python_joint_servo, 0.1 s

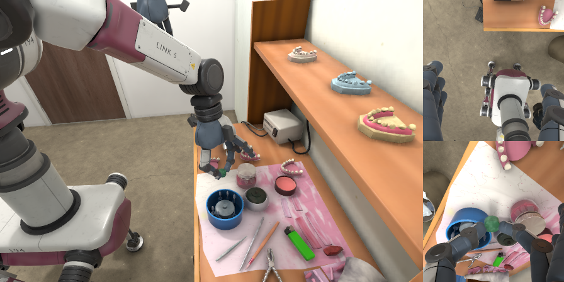R joints 121 2 36 73 -60 -52 9, 665 -104 80, 16 -14 -98, 72 70 1, 15, tips 0 -19 144, 23 88 140, 0 14 146, -23 88 140. L joints 153 30 45 108 -49 -69 142, 503 167 290, 0 0 -100, 0 -100 0, 126, tips 0 76 145, 23 -74 147, 0 -74 147, -23 -74 147. Torso joints 167. Camera 661 -511 485, -4 79 -61, 100 0 -6
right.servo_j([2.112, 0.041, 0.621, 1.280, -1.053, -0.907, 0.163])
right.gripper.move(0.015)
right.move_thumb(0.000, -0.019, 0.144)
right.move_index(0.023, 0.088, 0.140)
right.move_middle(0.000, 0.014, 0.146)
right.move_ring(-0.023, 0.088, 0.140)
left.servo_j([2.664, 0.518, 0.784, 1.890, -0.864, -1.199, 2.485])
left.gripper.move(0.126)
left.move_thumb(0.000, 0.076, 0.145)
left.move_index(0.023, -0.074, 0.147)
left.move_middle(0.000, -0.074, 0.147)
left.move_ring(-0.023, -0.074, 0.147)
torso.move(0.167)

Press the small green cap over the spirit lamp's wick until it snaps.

right.servo_j([2.029, 0.080, 0.670, 1.100, -1.058, -0.964, -0.038])
right.gripper.move(0.000)
right.move_thumb(0.000, 0.000, 0.136)
right.move_index(0.023, 0.082, 0.143)
right.move_middle(0.000, -0.015, 0.130)
right.move_ring(-0.023, 0.082, 0.143)
left.servo_j([2.660, 0.517, 0.783, 1.890, -0.865, -1.197, 2.485])
torso.move(0.168)
